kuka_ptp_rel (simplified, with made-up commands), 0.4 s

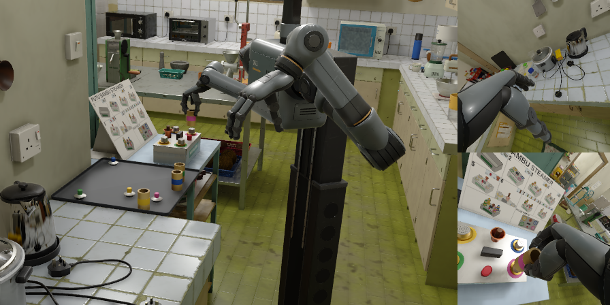R joints -41 13 53 128 30 -73 20, 150 -642 186, 0 0 -100, 51 -86 0, 32, tips 16 21 123, 26 69 124, 6 71 124, -14 43 56. L joints -13 63 55 131 81 -102 16, 381 472 457, 0 0 -100, -100 0 0, 96, tips 17 13 122, 29 -106 123, 6 -107 125, -18 -107 121. Torso joints 799. Base. Camera 879 1476 791, -38 -87 -33, -92 38 5

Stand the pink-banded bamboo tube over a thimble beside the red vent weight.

R: PTP_REL {A1 0.09, A2 -0.77, A3 -0.33, A4 -0.70, A5 -0.87, A6 1.29, A7 -0.21}
R: GRIP(17.6)
